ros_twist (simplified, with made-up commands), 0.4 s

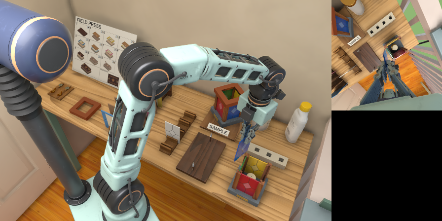R 478 -37 1107, -1 0 -100, 14 -99 0, 3. Base. Camera -24 -373 1846, 34 59 -73, 85 -53 -3

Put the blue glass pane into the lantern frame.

twist: {linear: {x: 0.088, y: -0.190, z: -0.024}, angular: {x: -0.01, y: 0.00, z: 0.63}}
gripper: {position: 0.000}
cmd_vel: {linear: {x: 0.000, y: 0.000}, angular: {z: 0.000}}
